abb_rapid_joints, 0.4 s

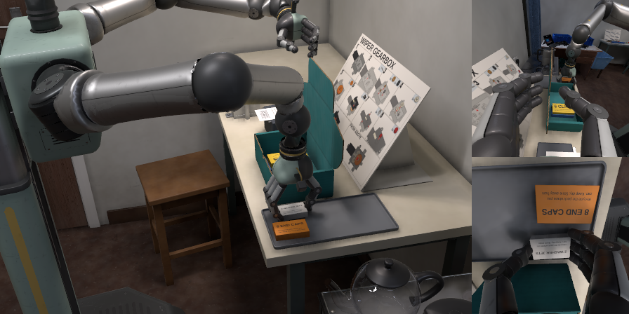R joints 113 43 -128 104 -65 11 -28, 524 -276 825, -1 0 -100, -100 8 1, 58, tips 0 -38 145, 23 36 146, 0 38 146, -23 37 147. L joints 100 34 -114 64 17 67 -171, 679 40 1095, -11 -97 -22, -99 11 0, 26, tips 0 23 145, 23 -20 147, 0 -20 147, -23 -20 147. Torso joints 645. Base. Camera 151 -1225 1579, 21 83 -51, 96 -28 -6
T_ROB_R: MoveAbsJ [112.6,42.8,-127.7,103.7,-65.4,10.9,-27.7], vmax, fine, tool0;
T_ROB_R: g_MoveTo 57.9;
T_ROB_R: Set_thumb [0.0,-37.6,144.6];
T_ROB_R: Set_index [23.0,36.1,146.2];
T_ROB_R: Set_middle [0.0,38.1,146.4];
T_ROB_R: Set_ring [-23.0,37.4,146.6];
T_ROB_L: MoveAbsJ [99.9,33.5,-114.5,63.8,17.1,66.6,-170.9], vmax, fine, tool0;
T_ROB_L: g_MoveTo 25.9;
T_ROB_L: Set_thumb [0.0,23.2,145.0];
T_ROB_L: Set_index [23.0,-20.4,146.5];
T_ROB_L: Set_middle [0.0,-20.4,146.5];
T_ROB_L: Set_ring [-23.0,-20.4,146.5];
Set_torso [645.0];
Set_base [0.0,0.0,0.0];

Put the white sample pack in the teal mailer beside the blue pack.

T_ROB_R: MoveAbsJ [117.2,43.5,-125.6,104.9,-69.8,14.7,-27.6], vmax, fine, tool0;
T_ROB_R: g_MoveTo 42.9;
T_ROB_R: Set_thumb [0.0,-28.1,143.2];
T_ROB_R: Set_index [23.0,32.0,145.6];
T_ROB_R: Set_middle [0.0,31.0,145.7];
T_ROB_R: Set_ring [-23.0,30.2,145.8];
T_ROB_L: MoveAbsJ [99.9,33.6,-114.5,63.9,17.1,66.6,-171.0], vmax, fine, tool0;
T_ROB_L: g_MoveTo 26.0;
T_ROB_L: Set_index [23.0,-20.7,146.6];
T_ROB_L: Set_middle [0.0,-20.7,146.6];
T_ROB_L: Set_ring [-23.0,-20.7,146.6];
